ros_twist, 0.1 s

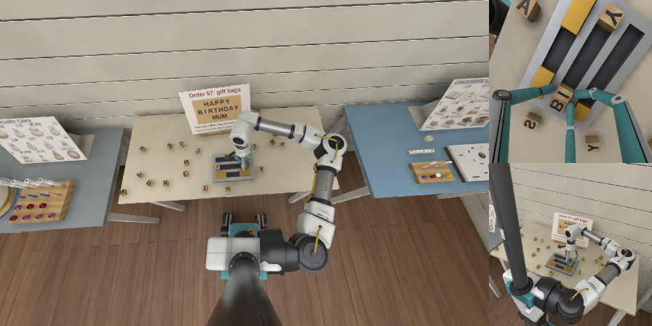R 463 11 35, -3 -2 -100, 99 11 -3, 32, tips 0 -37 199, 13 8 200, -13 7 200. Base. Camera 118 -4 919, 36 1 -93, 1 -100 0

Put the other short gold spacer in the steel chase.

twist: {linear: {x: 0.083, y: -0.084, z: 0.025}, angular: {x: 0.04, y: -0.05, z: -0.66}}
gripper: {position: 0.032}
thumb: {thumb_x: 0.000, thumb_y: 0.000, thumb_z: 0.000}
index: {index_x: 0.000, index_y: 0.000, index_z: 0.000}
middle: {middle_x: 0.000, middle_y: 0.000, middle_z: 0.000}
cmd_vel: {linear: {x: 0.000, y: 0.000}, angular: {z: 0.00}}
